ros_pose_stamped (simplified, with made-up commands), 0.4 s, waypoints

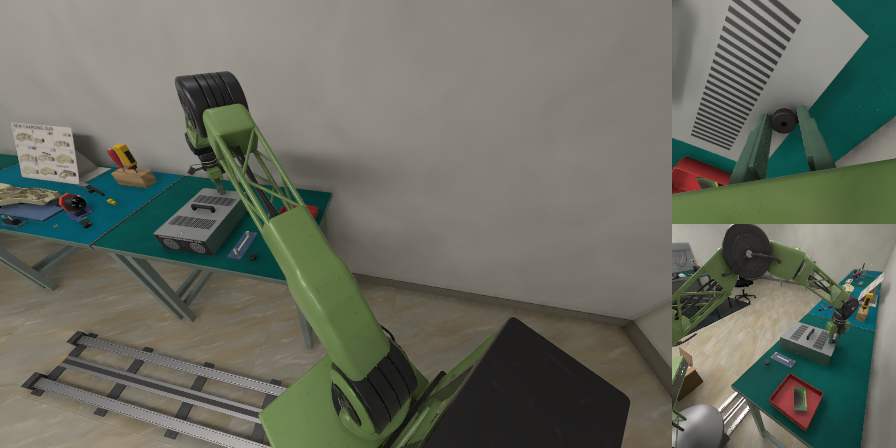R 1034 2 90, 0 0 -100, 100 -5 0, 33. Camera 5 142 693, 57 -47 -67, -63 -78 0
pose: {position: {x: 1.0337, y: 0.0019, z: 0.0898}, orientation: {x: 0.723, y: 0.691, z: 0.001, w: 0.001}}
gripper: {position: 0.0329}

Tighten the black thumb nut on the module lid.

pose: {position: {x: 1.0336, y: 0.0020, z: 0.0904}, orientation: {x: 0.455, y: 0.890, z: 0.001, w: 0.001}}
